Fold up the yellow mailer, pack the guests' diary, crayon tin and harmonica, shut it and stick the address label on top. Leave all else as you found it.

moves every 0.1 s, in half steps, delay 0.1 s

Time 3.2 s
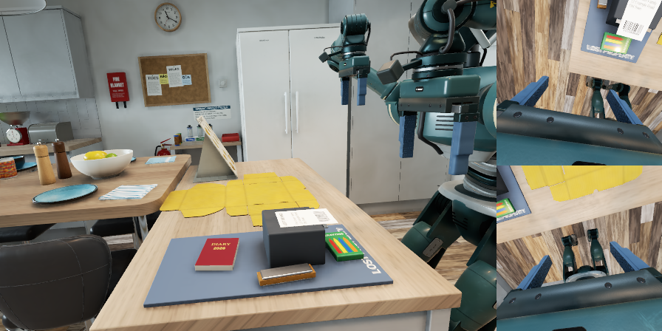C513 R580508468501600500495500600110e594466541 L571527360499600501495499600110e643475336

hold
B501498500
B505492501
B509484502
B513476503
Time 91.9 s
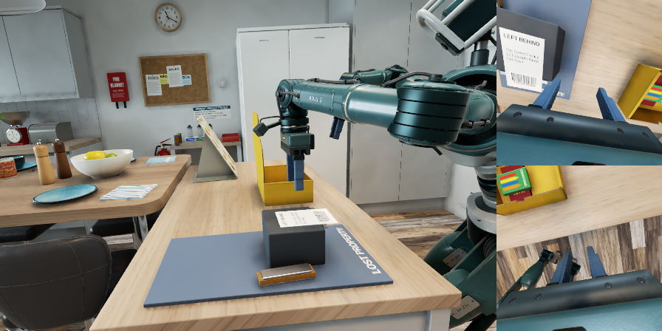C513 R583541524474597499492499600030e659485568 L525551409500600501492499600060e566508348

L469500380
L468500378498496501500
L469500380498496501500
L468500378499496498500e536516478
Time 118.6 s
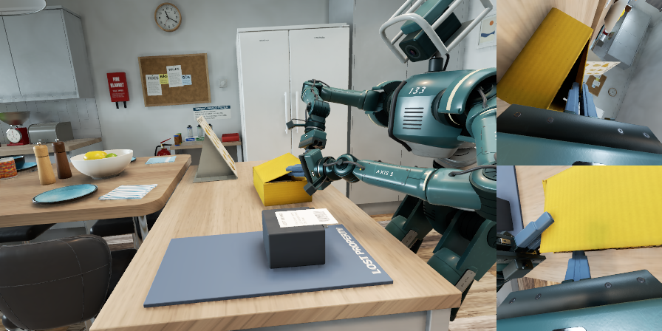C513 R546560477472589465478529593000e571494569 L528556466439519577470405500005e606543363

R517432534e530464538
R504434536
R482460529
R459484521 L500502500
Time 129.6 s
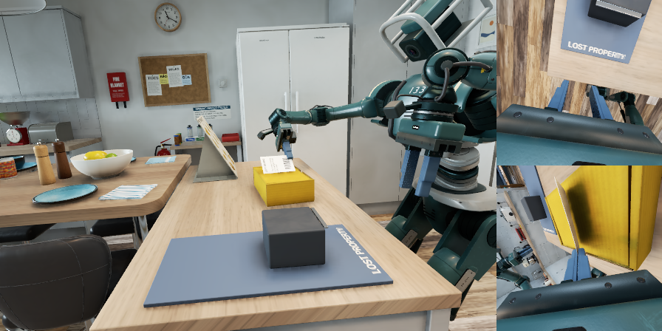C513 R537556499512564424490577563002e586524591 L576545376482598500495500600040e652504345

R500510500
hold
hold
hold
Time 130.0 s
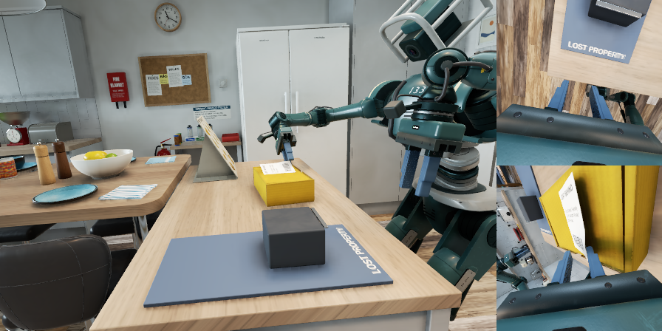C513 R537557499512564424490577563028e586525591 L576545376482598500495500600040e652504345

R500500500504502500500
R500506500524502502500
R501510497547500506500
R500512496560500510500
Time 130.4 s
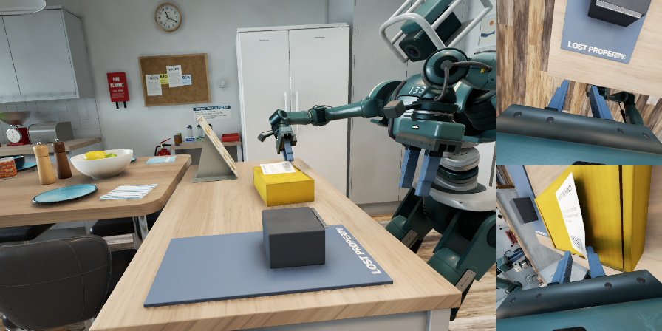C513 R537558499510576436489565575028e583521589 L576545376482598499495500600040e652504345

R499514498563500510500e454444450
R500512500562500509500e452442440 Le501492502
R500510500562500509500
R500510500558500509500
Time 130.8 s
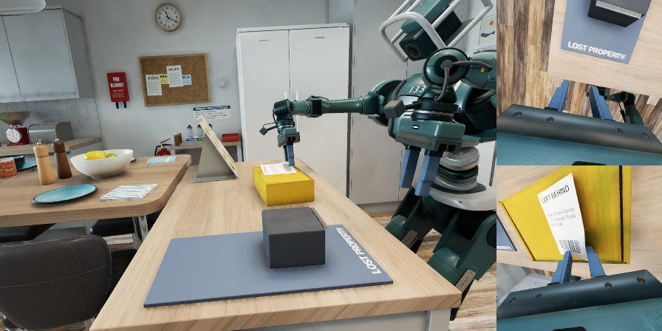C513 R537561499504597476485525596028e573510577 L576545376482598499495500600040e652503346

R498510501551500508500
R501520502532500505500
R501526502
R501520502
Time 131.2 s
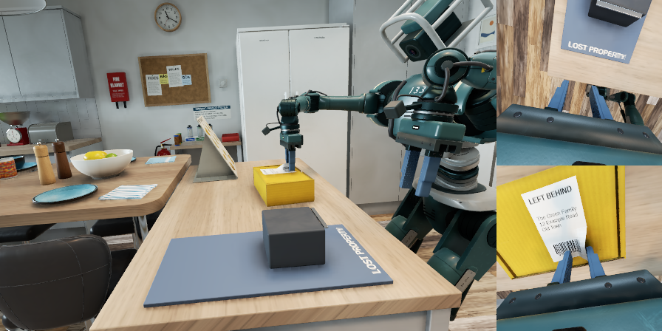C513 R537563499499600500485500599028e568506567 L576545376482598500495500600040e652503346

R501520502
hold
hold
R501506513
R498490524
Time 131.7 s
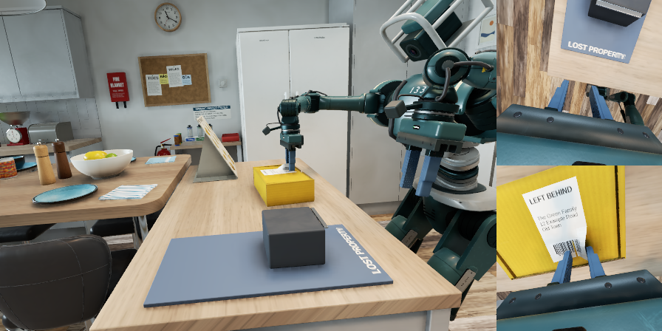C513 R537563499499600499485501599029e569506568 L576545376482598500495500600040e653503346

R491470537
R488456527
R489468476500502500500e492480477
R491490427e473482432
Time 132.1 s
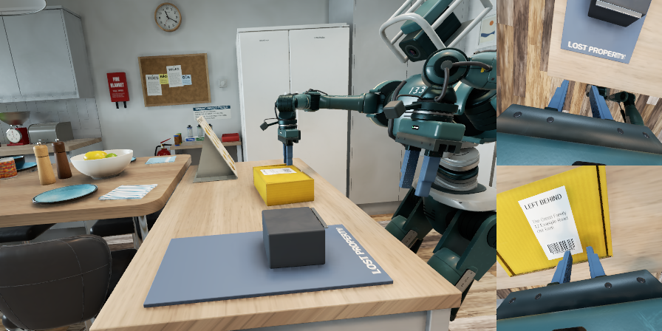C513 R535557504500600499485501599028e570503569 L576545376482598499495500600040e652503346

R494516432e477500442
R498538471
R500544500
R501538502
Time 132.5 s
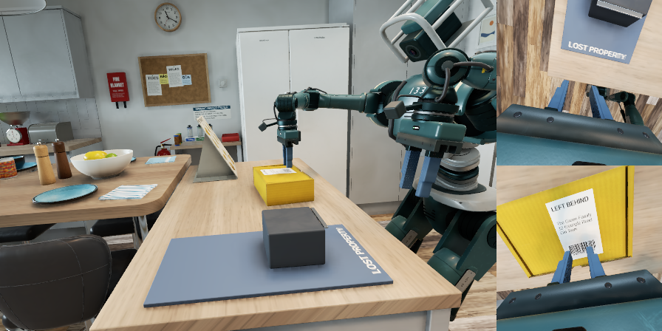C513 R534562494500600500486500599028e566505562 L576545376482598500495500600040e652503346

R500522500
R500516500
R500504500
R495492498
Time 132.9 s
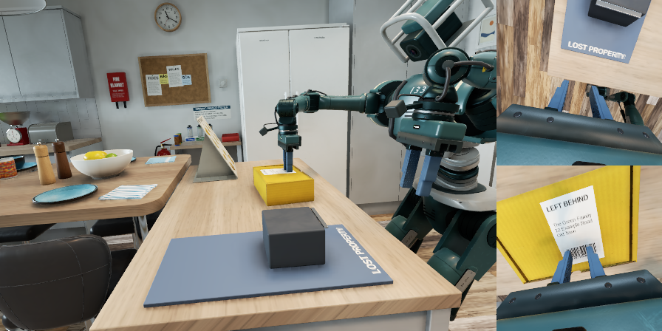C513 R534563494499600500486500599028e566506562 L576545376482598500495500600040e652503346

R465490495
R438494491
R449512494
R478524498
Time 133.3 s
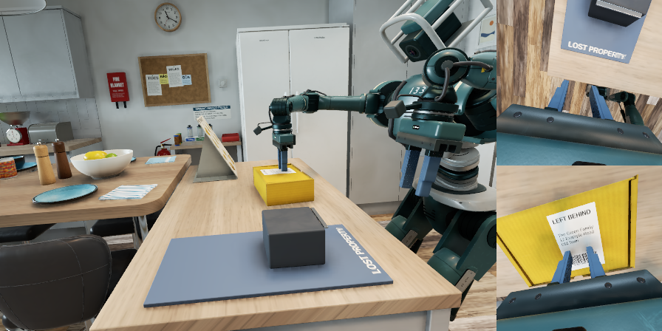C513 R526562493500600500486500599028e565506557 L576545376482598499495500600040e652503346

R496520500
R498518501
R500506500 L497502499499500498500
R494494501
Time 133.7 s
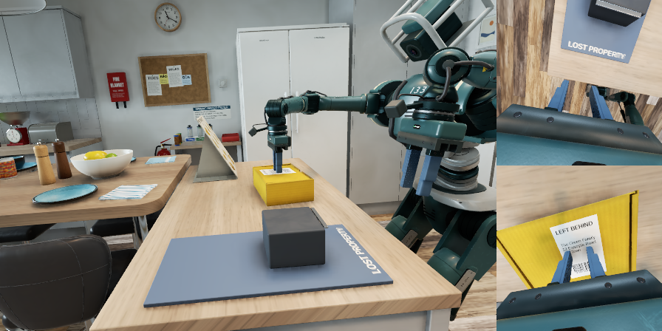C513 R525563492499600500486500599028e565507556 L576545376482598499495500600040e652503346

R463490496e495488475
R438494491
R449512492
R480526497
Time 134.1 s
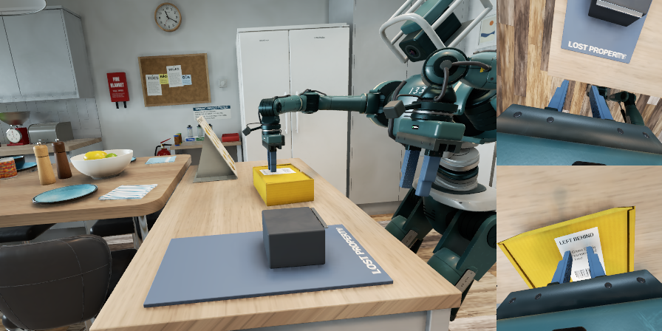C513 R516562491500600500486500599028e563506550 L576545376483598499495500600040e652503345

R497522502
R499520503
R499508503
R499496503
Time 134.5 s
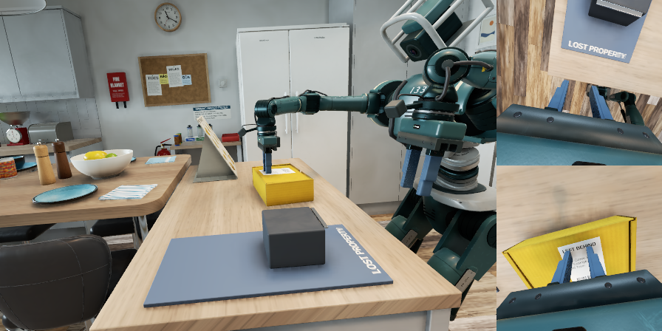C513 R515563491499600499486500599028e563506549 L576545376483598499495500600040e652503345

R499492503
hold
hold
hold
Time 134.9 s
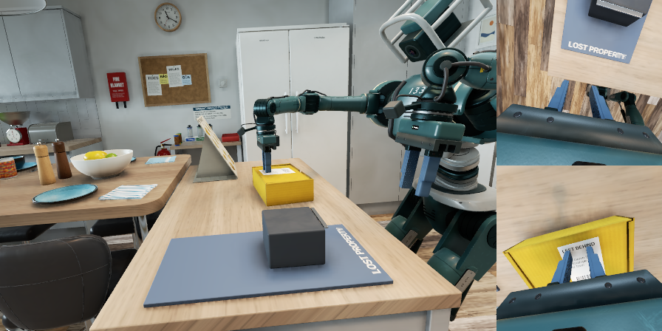C513 R515562491500600500486500599028e563506549 L576545376483598499495500600040e652503346

R509456500500500500512
R523416503
R554414506e513454536
R585446512e519462554
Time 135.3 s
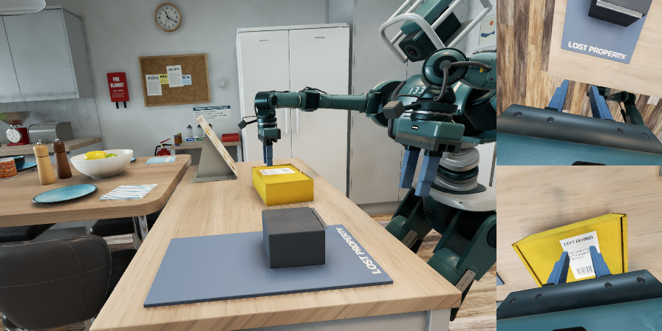C513 R518551492500600499486501599040e565500553 L576545376483598499495500600040e652503345

R605462515e522474563
R610468516e522482559 Le500506500
R610472516e522484552
R610474516e523484545
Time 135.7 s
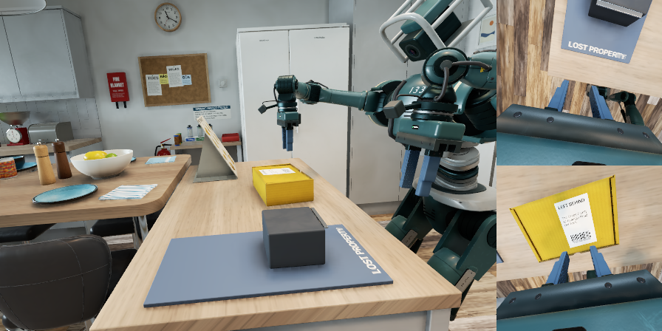C513 R540543495499600500485500599040e569495566 L576545376483598499495500600040e652504345

R612472515e523482540
R605474515e520484532
R567484508e513488520
R527496503
